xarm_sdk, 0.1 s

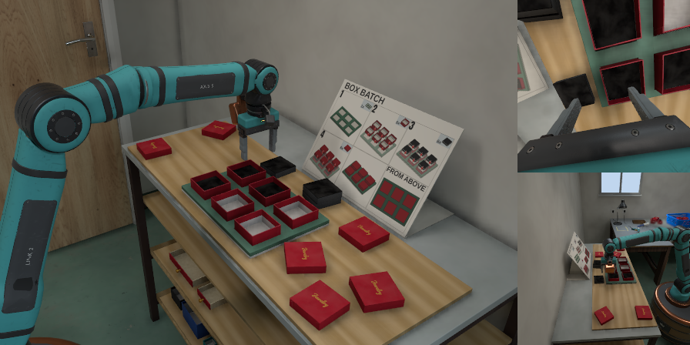R 790 280 101, 0 0 -100, -97 -23 0, 85. Camera 348 -932 780, 30 81 -50, 94 -34 0
arm.set_servo_cartesian([789.8, 280.0, 100.6, 179.8, 0.1, -76.7])
arm.set_gripper_position(659)

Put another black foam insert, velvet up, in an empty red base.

arm.set_servo_cartesian([846.7, 296.3, 96.1, 179.9, 0.1, -77.1])
